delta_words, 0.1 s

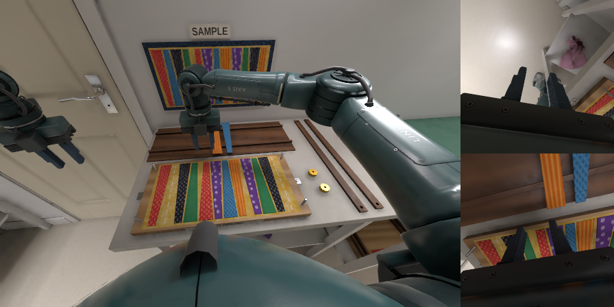R -85 343 381, 0 100 0, 99 0 11, 39. L -446 315 286, 0 100 0, 93 0 37, 36. Base. Head -8 45. Camera 415, 0 71 71, 100 0 0

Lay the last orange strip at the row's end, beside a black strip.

R right 27 away 41 tipaway 0 L right 0 B500500500
